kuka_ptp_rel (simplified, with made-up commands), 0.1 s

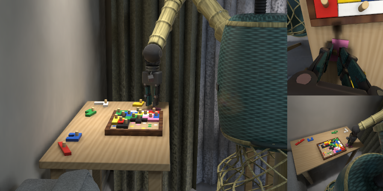R joints 150 44 15 141 -79 -46 -3, 468 -268 48, 0 0 -100, 94 -35 0, 23. Torso joints 497. Camera 406 1597 502, 5 -97 -22, -100 -5 0

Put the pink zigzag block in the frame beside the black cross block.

PTP_REL {A1 -0.45, A2 -0.12, A3 -0.19, A4 -0.08, A5 -0.52, A6 0.38, A7 0.27}
GRIP(18.2)
